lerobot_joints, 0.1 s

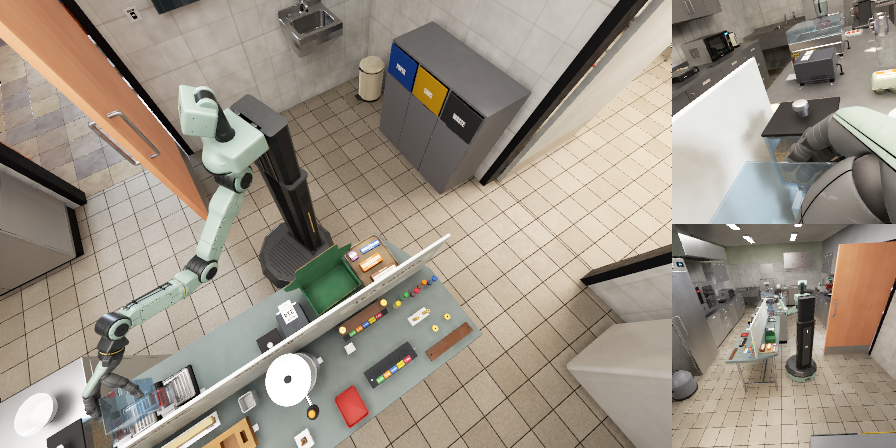R joints -14 55 79 13 -76 53, 860 295 359, 22 73 -64, 96 -29 0, 95, tips 20 0 149, 27 114 150, 5 115 150, -16 114 145. Torso joints 573. Base. Camera 260 739 1353, -29 -31 -91, -66 75 -4
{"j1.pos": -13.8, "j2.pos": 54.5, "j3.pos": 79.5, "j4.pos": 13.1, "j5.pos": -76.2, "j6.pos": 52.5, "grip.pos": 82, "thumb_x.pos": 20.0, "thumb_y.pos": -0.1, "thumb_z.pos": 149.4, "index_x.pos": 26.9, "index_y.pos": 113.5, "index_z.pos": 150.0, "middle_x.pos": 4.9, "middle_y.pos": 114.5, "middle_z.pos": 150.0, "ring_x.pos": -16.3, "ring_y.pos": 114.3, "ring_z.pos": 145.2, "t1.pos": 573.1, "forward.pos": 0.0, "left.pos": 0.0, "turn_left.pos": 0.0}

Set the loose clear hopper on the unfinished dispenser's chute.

{"j1.pos": -14.4, "j2.pos": 54.8, "j3.pos": 77.6, "j4.pos": 12.4, "j5.pos": -74.3, "j6.pos": 52.7, "grip.pos": 70, "thumb_x.pos": 20.1, "thumb_y.pos": 23.3, "thumb_z.pos": 150.5, "index_x.pos": 26.9, "index_y.pos": 94.7, "index_z.pos": 151.1, "middle_x.pos": 5.0, "middle_y.pos": 108.1, "middle_z.pos": 150.0, "ring_x.pos": -16.0, "ring_y.pos": 109.1, "ring_z.pos": 146.1, "t1.pos": 573.2, "forward.pos": 0.0, "left.pos": 0.0, "turn_left.pos": 0.0}
